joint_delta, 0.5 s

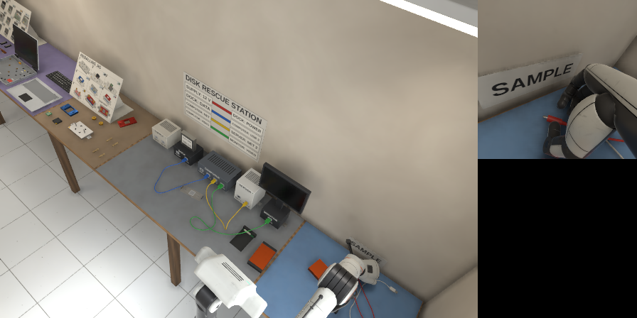R joints -2 53 88 89 -17 -33, 829 7 -2, 25 25 -94, 72 -70 1, 16, tips 24 40 154, 24 93 156, 9 62 105, -14 57 94, -31 55 84. Torso joints 564. Base. Camera -243 -19 1550, 52 44 -73, 72 -69 11

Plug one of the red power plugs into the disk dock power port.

R500498507476509510491t500504501i501492500m500500500r500500500l500500500 B500500500
